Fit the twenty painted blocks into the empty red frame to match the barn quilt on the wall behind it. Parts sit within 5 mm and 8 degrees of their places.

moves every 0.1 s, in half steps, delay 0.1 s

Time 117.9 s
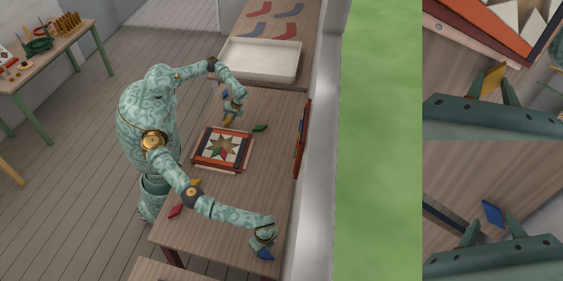C548 R527799366500600500580500560056e461743396 L497801561461592499408461502037e478740622

L500452472501482495500
L500456453500470493500
L502468433502460487500
L505486418504450484500
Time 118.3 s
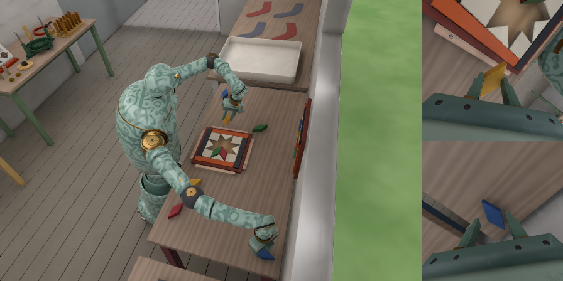C548 R527799366500600500580500560056e461743396 L497792554466594494407466486037e479734620

L504496409506442483500
L504500405508438482500
L505500402510436482500
L503500403511436484500
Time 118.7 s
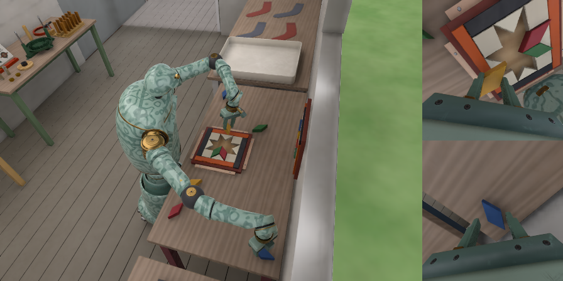C548 R527799366500600500580500560056e461743396 L498791534483598489419480445037e484729610

L504500409512438486500
L504502416513442487500
L502506429513450490500
L501510443509460492500
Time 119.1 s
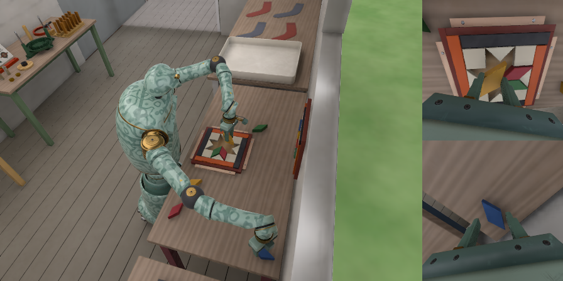C548 R527799366500600500580500560056e461743396 L498792514496600495450493414037e488721589

L502512460507470496500
L500510472505480497500
L500504484503490498500
L499500491502494499500
